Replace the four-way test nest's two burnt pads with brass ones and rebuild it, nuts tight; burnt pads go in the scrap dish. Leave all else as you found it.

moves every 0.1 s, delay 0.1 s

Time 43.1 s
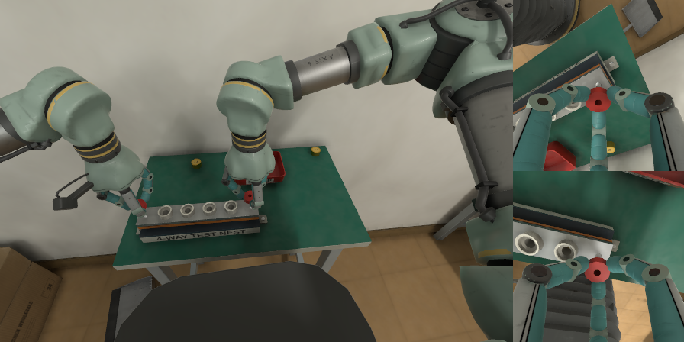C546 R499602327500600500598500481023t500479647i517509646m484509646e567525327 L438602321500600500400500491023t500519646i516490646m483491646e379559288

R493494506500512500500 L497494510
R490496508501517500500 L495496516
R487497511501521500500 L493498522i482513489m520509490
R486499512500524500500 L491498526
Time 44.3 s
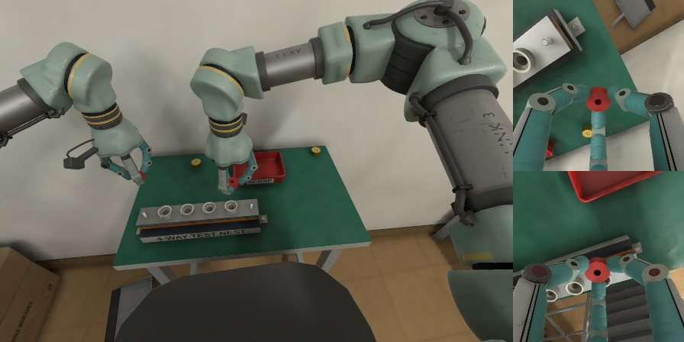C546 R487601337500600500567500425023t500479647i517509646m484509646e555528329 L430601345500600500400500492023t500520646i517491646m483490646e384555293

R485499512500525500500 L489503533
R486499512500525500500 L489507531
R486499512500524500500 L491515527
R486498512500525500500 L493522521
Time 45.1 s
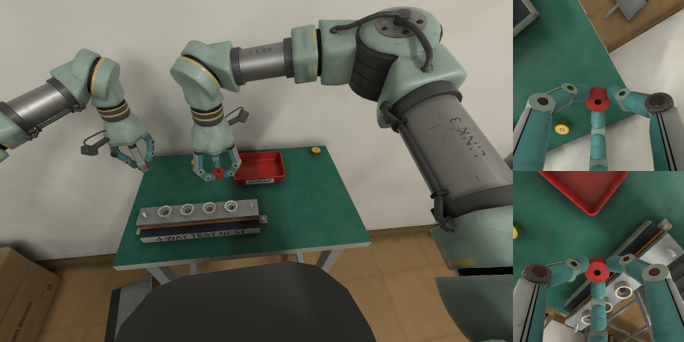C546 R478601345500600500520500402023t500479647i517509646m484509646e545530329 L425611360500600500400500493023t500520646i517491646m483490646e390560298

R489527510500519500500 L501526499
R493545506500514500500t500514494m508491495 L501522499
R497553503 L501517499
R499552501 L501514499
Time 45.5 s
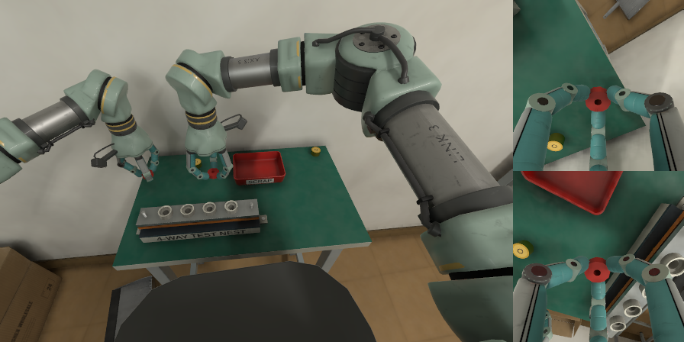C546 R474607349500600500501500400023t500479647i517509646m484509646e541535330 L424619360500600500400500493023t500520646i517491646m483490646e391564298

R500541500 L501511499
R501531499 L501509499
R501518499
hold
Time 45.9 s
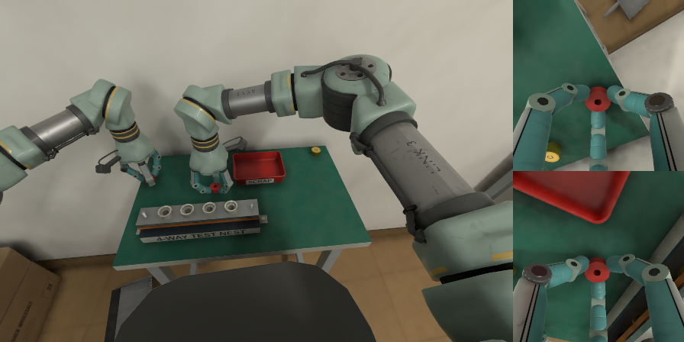C546 R474623349500600500498500400023t500479647i517509646m484509646e540546331 L424624360500600500400500493023t500520646i517491646m483490646e391567298

hold
hold
hold
R501499499500502500500t500507497i495495497m504495498 L501499499500499500500t500495498i492504497m507504497
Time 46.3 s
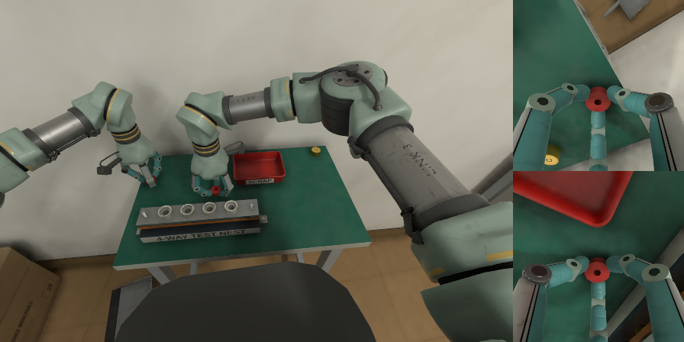C546 R474624349500600500498500400023t500479647i517509646m484509646e540547332 L424624360500600500400500493023t500520646i517491646m483490646e391567298

R501499499500504500500t500499500i499500500m501500500 L501499499500497500500t500500501i499500500m501500500
Rt500498500i501501500m499501500 Lt500501500i501499500m499499500
R501498499t500498500i502501500m498501500 L501499499t500502500i502499500m498499500
R501489499t500497500i503501500m496501500 L501496499t500503499i503498499m497498499
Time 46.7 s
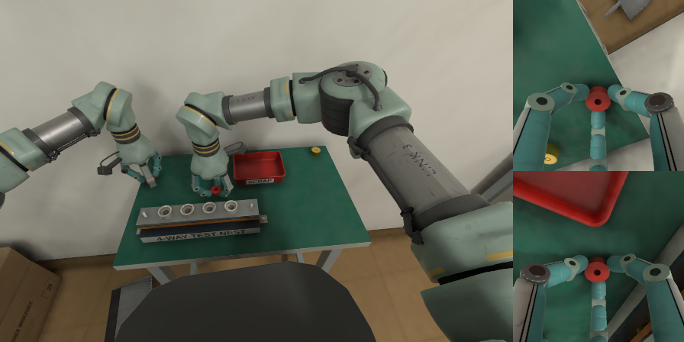C546 R474624349500600500495500400027t500477647i518510646m482510646e540547332 L424624360500600500400500490027t500522647i519489647m482489647e391567298

R502476498500501500500t500492500i507504500m492504500 L501492499t500508500i507496500m493496500
R503458497500503500500t500485500i514508500m486508500 L501486499t500516500i514492500m486492500
R506447494500507500500t500485500i515509500m485509500 L501481498t500516500i514491500m485492500
R509451491500513500500 L503477495500501500500m489494500
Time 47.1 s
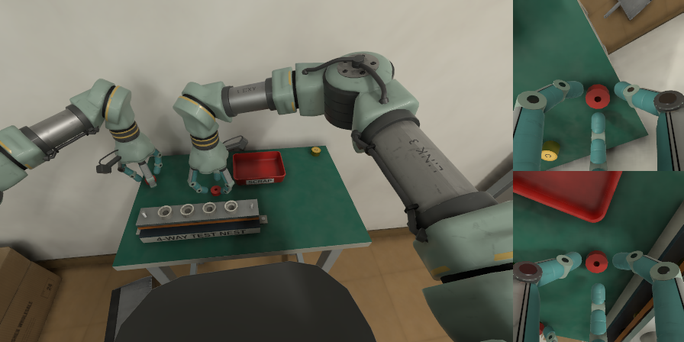C546 R474617349500600500493500400048t500466647i527515646m473515646e541543331 L424622360500600500400500490048t500533647i528484647m473484647e391566298

R512464488500518500500 L504475492t500505500
R513478487500522500500 L507475486i502499500
R515488486500524500500 L509478479500501500500
R515492486500524500500 L512481474
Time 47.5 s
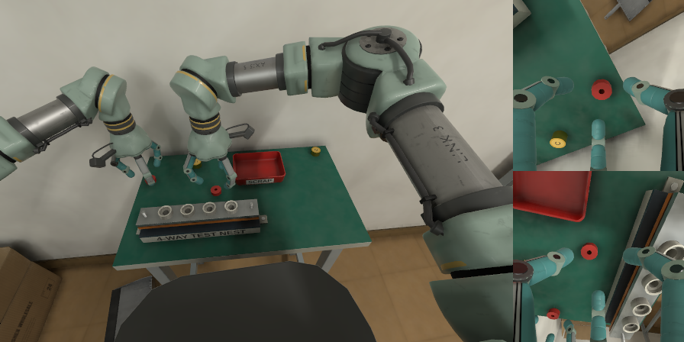C546 R477606346500600500475500403065t500459647i535520646m465520646e544535330 L425615358500600500400500491065t500541647i535480646m465480646e390562298

R515494485500524500500 L513484471500501500500
R514494485500525500500 L514486469
R515495485499525500500 L514487469
R515495485499526500500 L514488469
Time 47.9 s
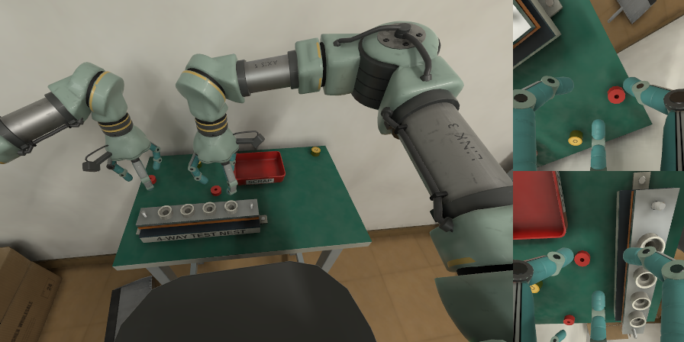C546 R481604342500600501451501413066t500459647i536520646m464520646e549534330 L429611349500600500400500492065t500541647i535480647m465480646e386560295

R515495485500526500500 L514488469
R515495485500526500500 L514487469
R515495486500525500500 L514487469
R515495486500525500500 L514487469500499500500
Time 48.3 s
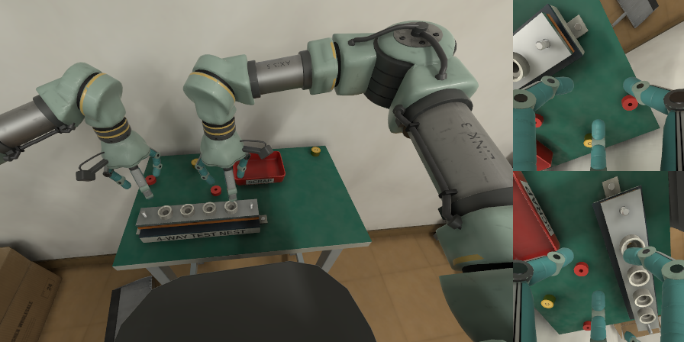C546 R486603337500600500427500432066t500459647i536520646m464520646e555533330 L433607339500600500400500492065t500541647i535480647m465480646e383559291

R515495486500526500500 L514487469
R515495485500526500500 L514487469
R515495485500526500500 L514488470
R514495485500525500500e514499499 L513490471e500503500
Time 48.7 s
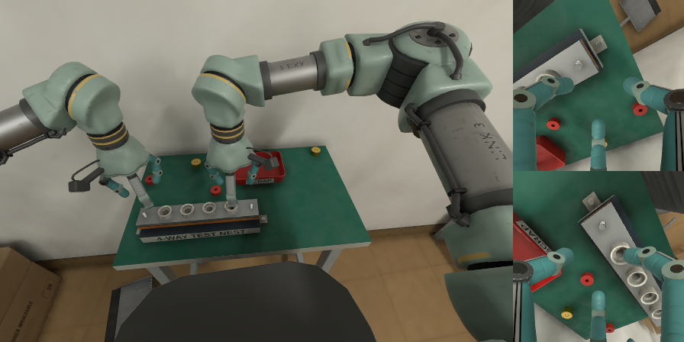C546 R490602333500600500413500451066t500459647i536520646m464520646e559534331 L437604331500600501400500491065t500541647i535480647m465480646e381558290

R514495486500526500500 L512494473
R514496486500525500500 L510500478
R514499487500524500500 L508506484
R511508489500519500500 L505510490
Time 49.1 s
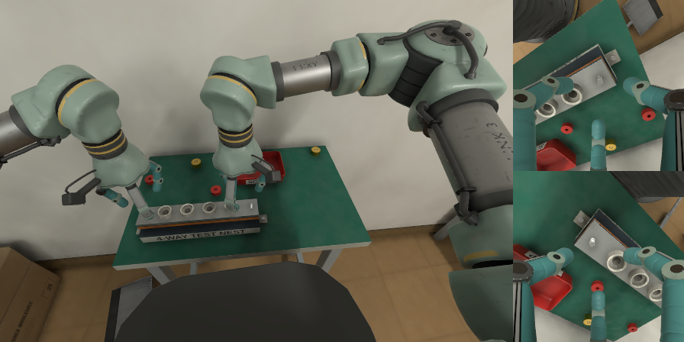C546 R494601329500600500403500476066t500459647i536520646m464520646e563533330 L440602323500600501400500491065t500541647i535480647m465480646e381559290

R508516492500513500500 L503510495
R504516495 L502507498
hold
hold
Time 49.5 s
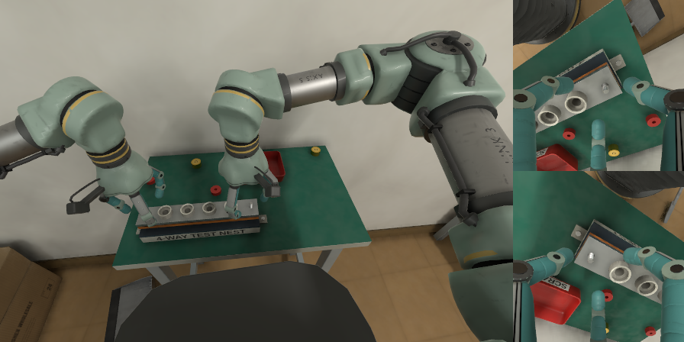C546 R496605327500600500400500490066t500459647i536520646m464520646e565537331 L441605322500600500400500491065t500541647i535480647m465480646e381562289

hold
hold
R502505499 L501505498
R502512500 L501512498
R502519499 L501519498
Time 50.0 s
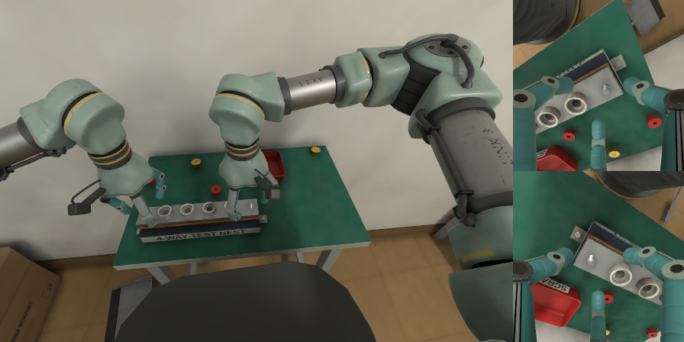C546 R496607327500600500400500490066t500459647i536520646m464520646e565538331 L441607322500600500400500491065t500541647i535480647m465480646e381563289

R501523499 L500522499
R501523499 L500522499
R501521499 L500520499
R501513499 L501514499
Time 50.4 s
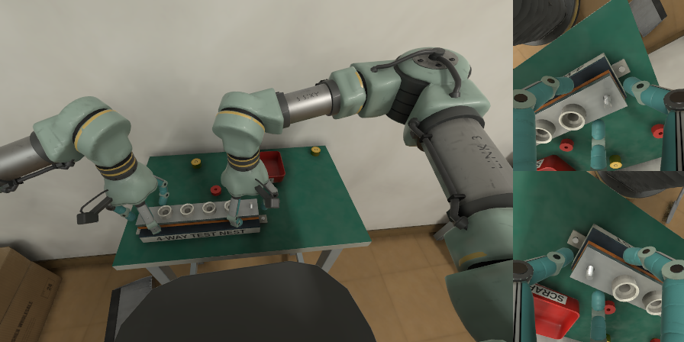C546 R496613327500600500400500491066t500459647i536520646m464520646e565542332 L441613321500600500400500491065t500541647i535480647m465480646e380566289

R501507499500500501500
hold
hold
hold
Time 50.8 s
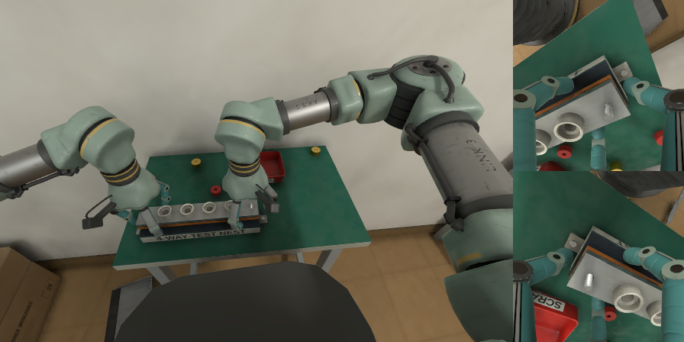C546 R496616327500600500400500490066t500459647i536520646m464520646e565544332 L441616322500600500400500491065t500541647i535480647m465480646e380569288

Rt500505500i497499500m504498500 Lt500496500i497502500m503502500
Ri496498500 Lt500495500i496503500m504502500
R500498499t500506500m504498500 Lt500495500m504502500
Rt500506500i496498500m504498500 Lt500495500i496502500m504502500
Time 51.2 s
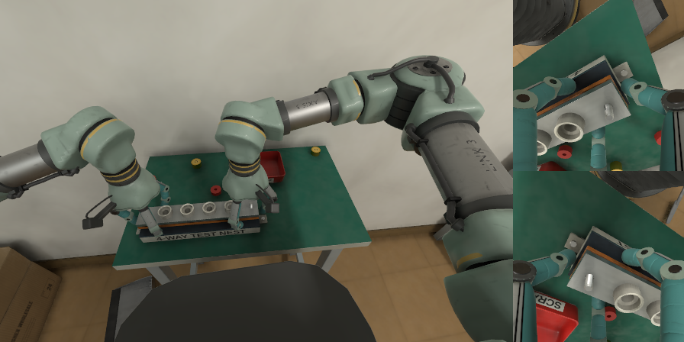C546 R496616327500600500400500491058t500464647i533519646m468518646e565544332 L441616322500600500400500491057t500536647i532482647m468481646e380569288

Rt500506500i496498500m504498500 Lt500495500i496502500m504502500
Rt500506500i496498500m504498500 Lt500495500i496502500m504502500
Rt500500499i496498500m504498500 Lt500500499i496502500m499500500
Rt500506498i495497499m505497499 L501498499t500495498i495503498m505503498
Rt500513495i487492495m514492495 Lt500488496i486508495m515508495
R501499499t500520493i479488491m522488490 Lt500481493i479512490m523513490
Rt500521492i477488490m523487489 Lt500480493i477512490m524513490
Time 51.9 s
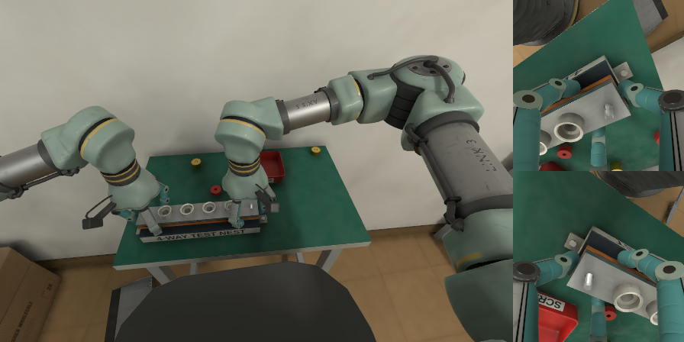C546 R496616327500600500400500491048t500469646i529515646m472515646e565544332 L441616322500600500400500491048t500532646i528485646m471484646e380569288

R499498499m522488490 L503498499
R496498498t500519493 L506497500
R494495498 L508494500
R492491498 L509491500500500500500
R493488499 L508487500i478509491m522510491
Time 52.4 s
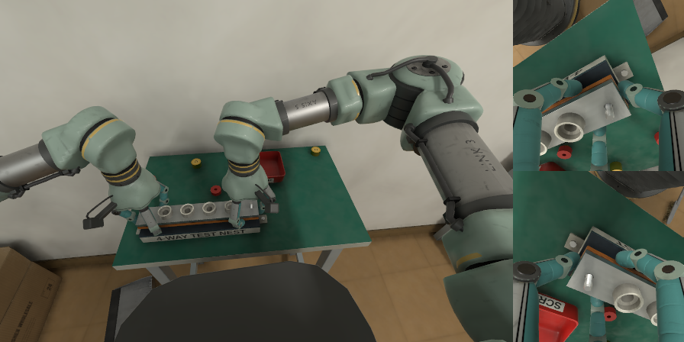C546 R496616327501600500400501491047t500468647i528514646m472514646e564544332 L441616322500600500400500491048t500534646i528487646m472486646e381568289

R493485499i479492491m522492491 L508486500
R494485499 L507485500i478506492m522507492
R495485499 L506485500
R495485499 L506485500
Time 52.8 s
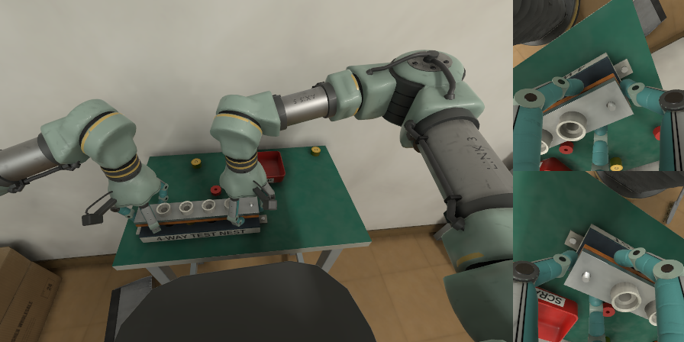C546 R495613327501600500400501491048t500465647i528512645m472512646e564542332 L442612322499600500400499490049t500536647i528488646m472487646e382566290

R495485499t500523492i479494492m521494492 L506486500
R495488499 L506489500
hold
L506495499
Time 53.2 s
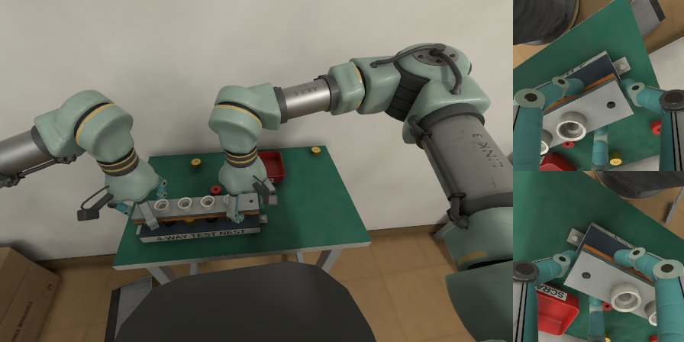C546 R495610327501600500400501491048t500465647i528512645m472512646e564540331 L442610322499600500400499490049t500536647i528488646m472487646e382565290

hold
hold
R495489499t500522492i480495493m520495493 L506490500t500478493i480505493m520506493
R494482500t500520493i482494493m518493493 L505483501t500480494i481506493m519507493
R491476503500501502500t500519494i483495494m517494494 L501476508501502499500t500482495i483505494m517506494
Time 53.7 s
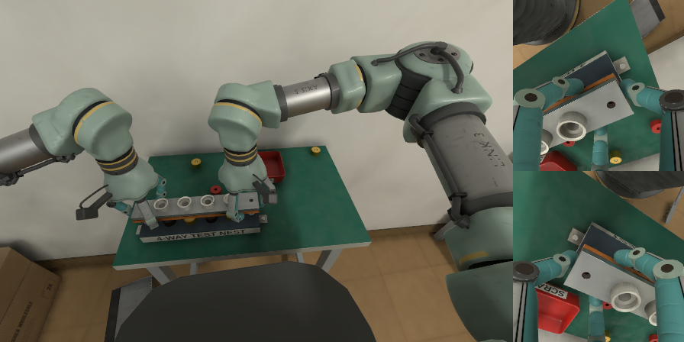C546 R495608327501600500400501491048t500465647i528512645m472512646e564539331 L442608322499600500400499490049t500536647i528488646m472487646e382563290

R487476508500503502500t500518495i485496495m516495495 L497475516501504499500t500483495i484505494m516505494
R482481515500506501500t500518495m515496495 L490481527501507499500i485504495m515504495
R477488521501508501500t500517495i486497496m514497495 L486488536500509499500t500483495i485503495
R474493525501510501500 L482494543500511499500i486502495m514503495
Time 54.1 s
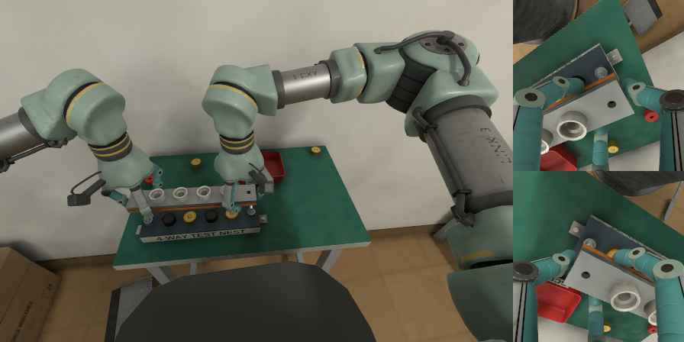C546 R493603330501600499400501495048t500464647i529512645m472511646e561535331 L439602327499600500400499494049t500537647i528489646m471488646e382558291

R472496526501510502500i487497496m514498496 L481496546500512499500m514503496
R472497527501511502500t500517495m513498496 L481496546501512499500t500484496i486502496m513503496
R471497526501510502500 L481496546501512500500
R471497527501511502500i487498496 L482496545501512500500
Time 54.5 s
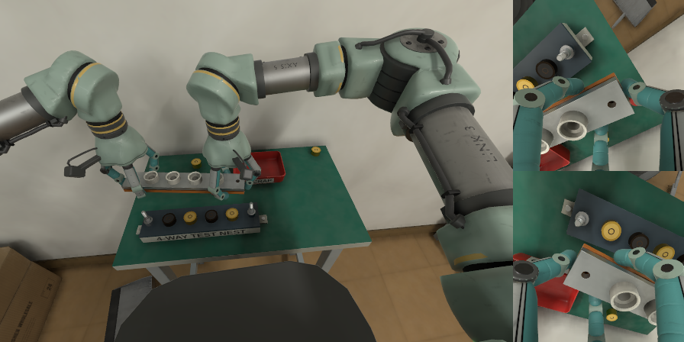C546 R486602338501600499400501506049t500464647i529512646m472512646e554536331 L432602340500600500400500505049t500537647i528489646m471488646e384555292

R471498526501510502500 L483498545501512500500
R473504525501510501500 L484503542500511499500
R475511522501508501500 L487511537500510499500
R481521516501506501500 L492521526
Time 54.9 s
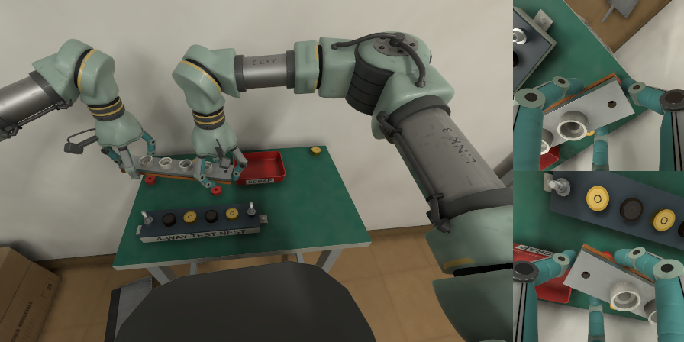C546 R479602345501600499401501516049t500464647i529512646m472512646e547537331 L426602353499600500401499515050t500537647i528489646m471488646e387553295

R487529510 L498529515
R493534505501502502500 L502533506
R496534501 L505534501
R499530500 L504530500
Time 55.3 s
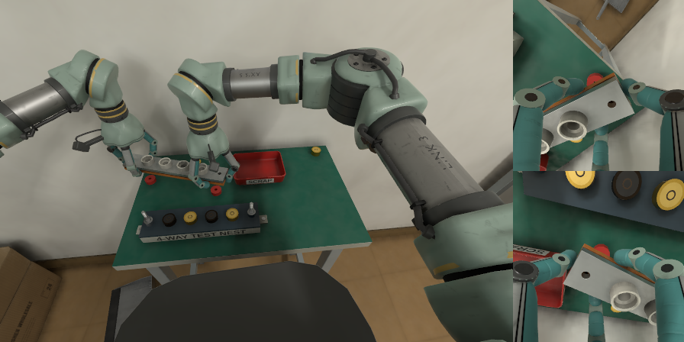C546 R475612349501600499402501522049t500465647i529512646m472512646e542545331 L423612360499600500402499521050t500537647i528489646m471488646e390558298

R501525499 L502525499
R503519498 L500520499500501499500
R505515498 L499515500
R504509498t500514496i487495496m513495496
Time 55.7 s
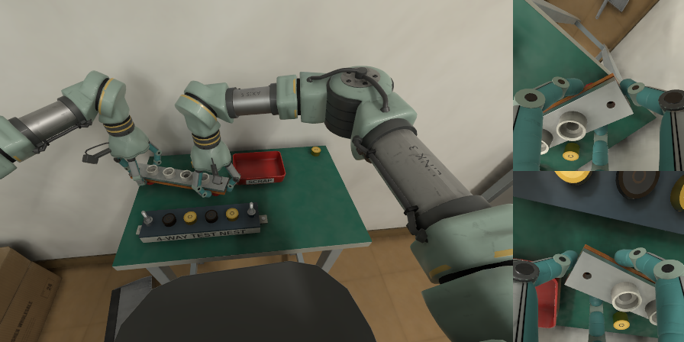C546 R475619349500600499402501522048t500466647i529513646m472513646e543549332 L422619360499600500402499521049t500535647i528488646m471487646e390562297

hold
Rt500511497i487492495m514493495 L501500499t500488496i486507495m514507495
hold
R501499499
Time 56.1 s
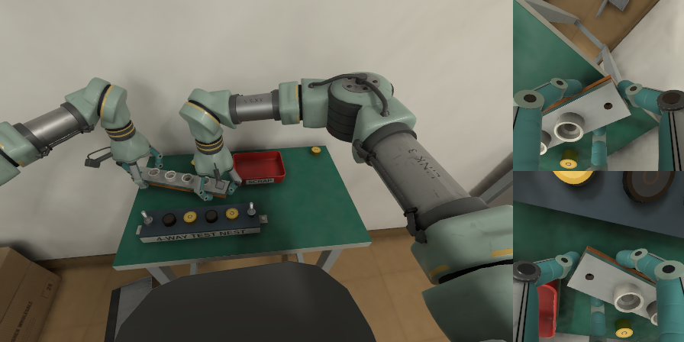C546 R476622349500600500402500522048t500468647i529514646m472515646e544551332 L422622360500600500402500522049t500533647i528486646m471485646e390564297

hold
Rt500508498i489495497m511494496 Lt500492497i489505496m511506496
Rt500503499i496499499m504498499 Lt500497499i496502499m504502499
Rt500499500i501501500m499500500 Lt500501500i501500500m499499500
Rt500498500i502501500m498501500 Lt500502500i502499500m498499500
Rt500497500i503502500m497502500 Lt500503500i503498500m497498500
Rt500496500i503502500m497502500 Lt500503500
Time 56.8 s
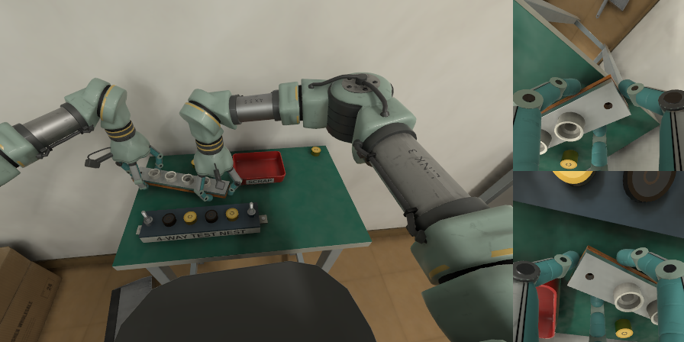C546 R476622349500600500402500522052t500466647i531515646m470515646e544551332 L422622360500600500402500522053t500535647i530485647m469484646e390564297

hold
Ri500502500m499502500 Li502498500m499499500
R501498499 L501498499i501498500m500498500
R501493499i500502501 L501493499i501498500
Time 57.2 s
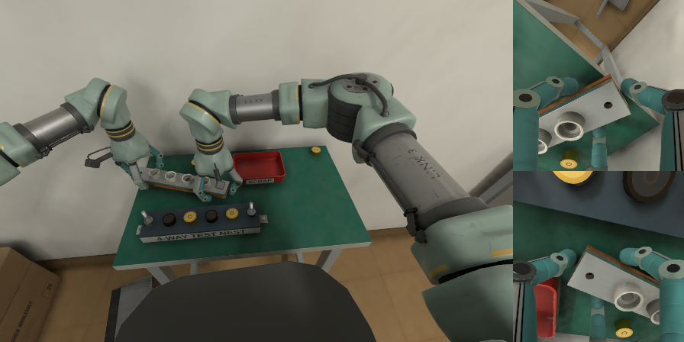C546 R476622349500600500402500522058t500463647i533517646m468518646e544551332 L422622360500600500402500522058t500538647i532483647m467483646e390564297

R501487499 L501487499
R501478499 L501478499
R502472499 L501471499
R501469499 L501469499
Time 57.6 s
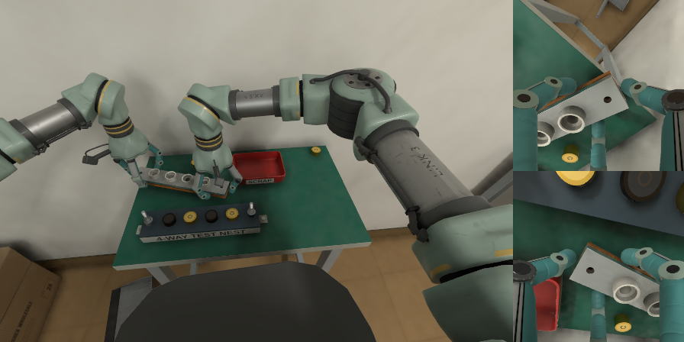C546 R476619349500600500402500522059t500463647i533519647m468518646e544549332 L422619360500600500402500522059t500538647i533482647m467481646e390562297

R501471499 L501471499
R501479499 L501479499
hold
hold
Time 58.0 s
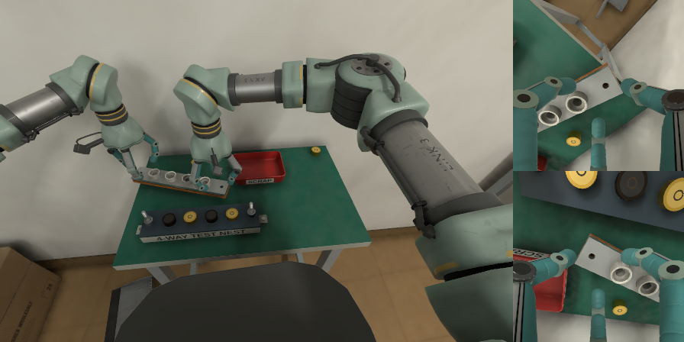C546 R476611349500600500402500522059t500463647i533519647m468518646e544544332 L422611361500600500402500522059t500538647i533482647m467481646e389557298

hold
hold
R512496498 L505497493t500496500i496502500m503502500
R525493496 L510497487500501500500t500492500i494503500m506503500
R544489494 L516496478500502500500t500496499i495503499m505503499
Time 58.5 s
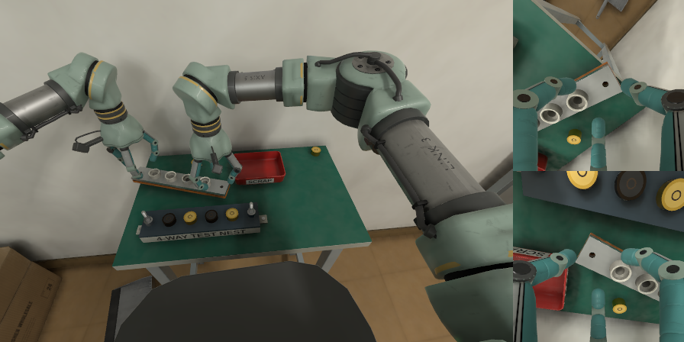C546 R476610349500600500402500522059t500463647i533519647m468518646e545543332 L422610360500600500402500522058t500537647i532482647m468481646e389556298

R559486492 L522496471t500498500i498501500m502501500
R570484491 L527495464500503500500t500496500i496502500m504502500
R575483490 L530495460500503500500
R576483490 L532495457500504500500t500496500i496502500
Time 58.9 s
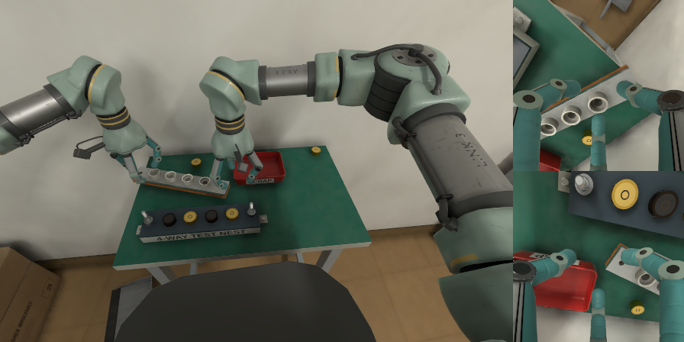C546 R491607347500600500402500522059t500463647i533519647m468518646e560540332 L427609353500600500403500524047t500532646i528484646m472484646e387557295

R577483490e572486481 L532495456500504500500t500497499i495503499m504503499
R577483490 L532495456500504500500t500499500i499500500m501501500
R577483490 L532494456500504500500t500496499i495502499m504503499
R576483490 L532495455t500501501i501499501m499500501
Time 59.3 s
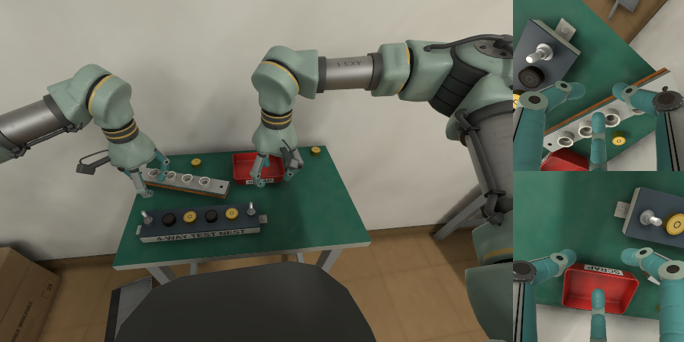C546 R514602344499600500402499522059t500463647i533519647m468518646e583536327 L437608340500600500404500528037t500527646i523487646m477487646e384558294

R576483490 L532496456499503500500e506509505
R576483490 L528503462499503500500t500502501
R576483490 L522512469
R575484490 L514518480500502500500
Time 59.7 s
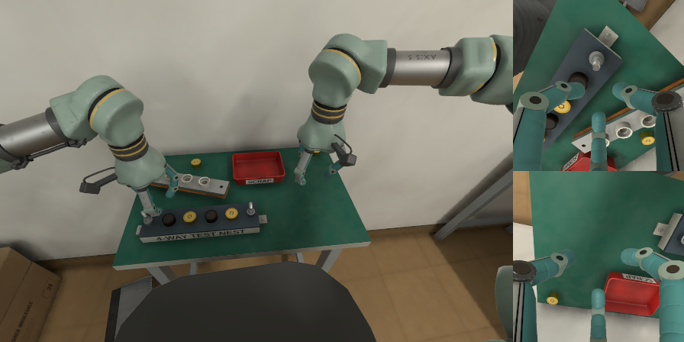C546 R537597342499600500402499522059t500463647i533519647m468518646e603533316 L446608327500600500405500531038t500527647i523486647m476487647e385560294

R571487491 L507522488
R555498492 L503521495
R537509494 L501519498
R519512496 L500513499
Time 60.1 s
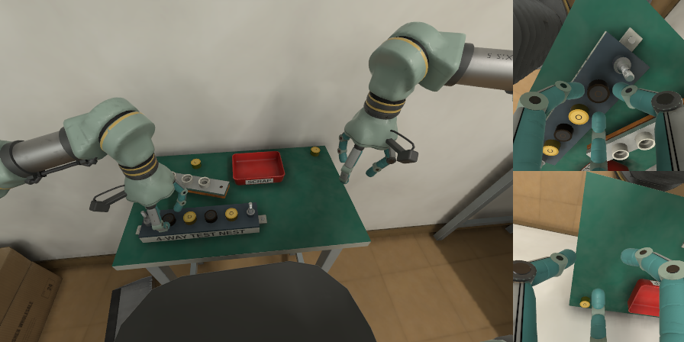C546 R561594339499600500402499522059t500463647i533519647m468518646e621535301 L450615322499600500405499532039t500528647i523486647m476487647e386566295

R508509498
hold
hold
hold
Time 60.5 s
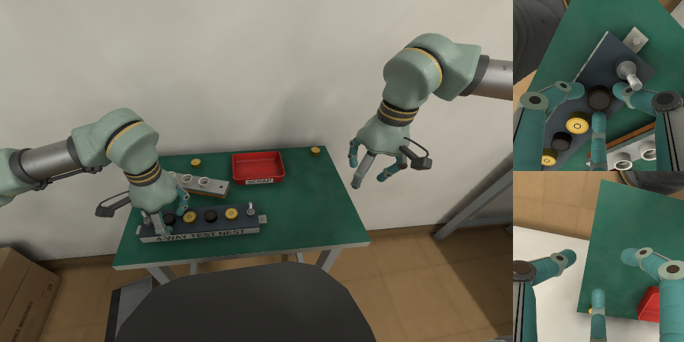C546 R564597339500600500402500522059t500463647i533519647m468518646e623536299 L450617322500600500405500532039t500528647i523486647m476487647e386567294

Li501500500
hold
L499499499
R498499499 L498500499
Li501500500
Lm500499500
hold
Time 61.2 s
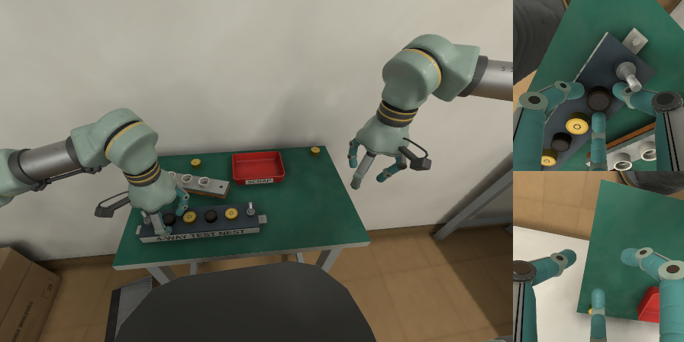C546 R564597339500600500402500522059t500463647i533519647m468518646e623537300 L449617323500600500405500532039t500528647i524486647m476486647e386567294

Li501501500
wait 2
Lt500494500i496502500m505503500
hold
Lt500494500i496502500
Lt500494500i496502500m499500500
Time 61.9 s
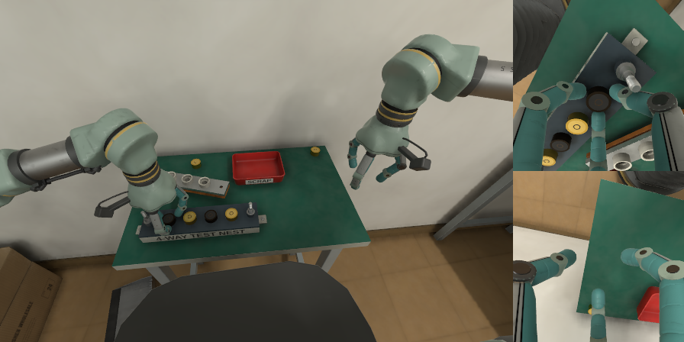C546 R564597339500600500402500522059t500463647i533519647m468518646e623537300 L449617323500600500405500532030t500522647i521488647m480488647e386567294

Lt500494500i496502500
Lt500499500i496502500m498499500
Lt500496498i496502498m504502498
Lt500490495i489507494m513507495
Lt500483492i482511489m520512490
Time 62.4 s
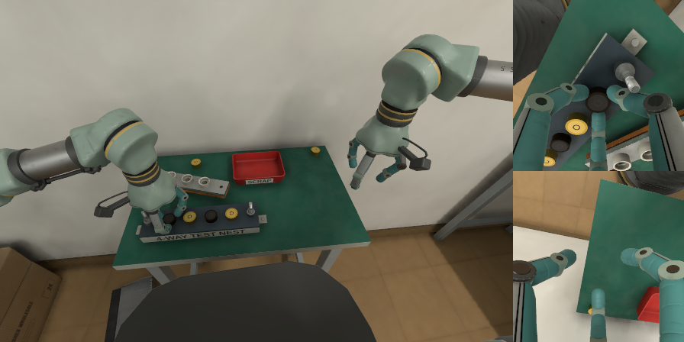C546 R564597339500600500402500522059t500463647i533519647m468518646e623537300 L449617323499600500405499532027t500520647i518489647m480488646e386567294

Lt500482491i480513488m521512489
L500495499i480512488
L500488499
L505479502500498499500
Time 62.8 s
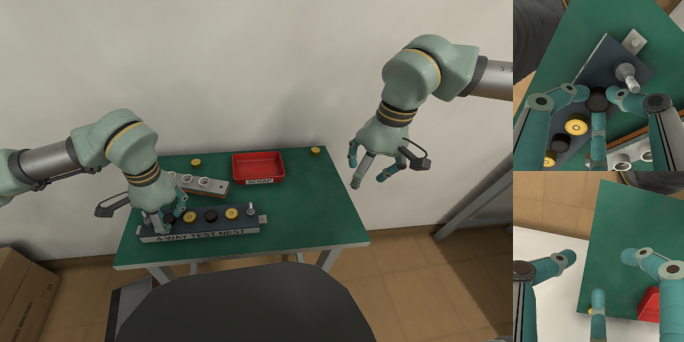C546 R564597339500600500402500522059t500463647i533519647m468518646e623537300 L449617322499600500405499532024t500518646i517490646m481489646e386567294

L514472509500496499500
L527473520500491500500
L541480531500487500500
L551488539500484500500
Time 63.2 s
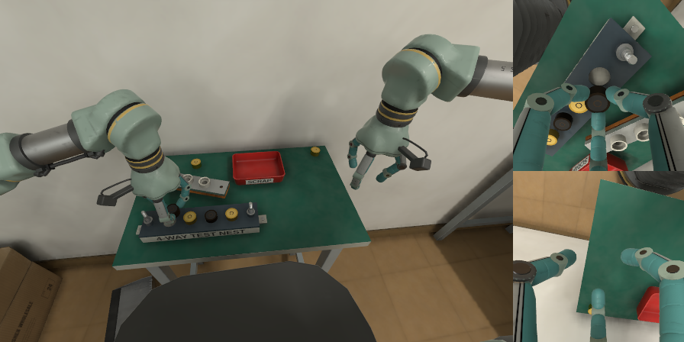C546 R564597339500600500402500522059t500463647i533519647m468518646e623537300 L454610326500600500404500527024t500518646i517490646m481489646e389563297

L556493543500482500500
L558495544500481500500
L559496544501481500500
L559496544501481500500
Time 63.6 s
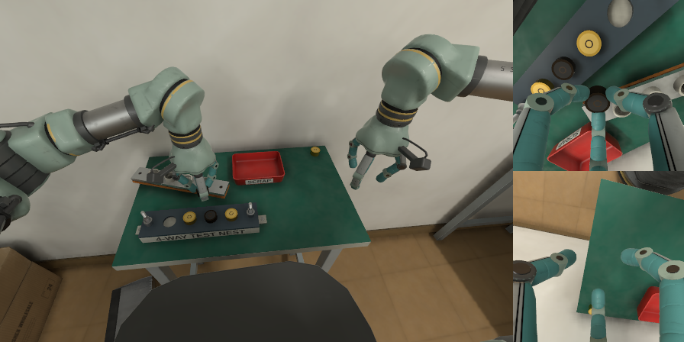C546 R564597339500600500402500522059t500463647i533519647m468518646e623536300 L471608339500600499400500509024t500518646i517490646m481489646e405562309

L559496545501481500500
L559496545501481500500
L559496545501481499500i480513488
L557497543501481499500
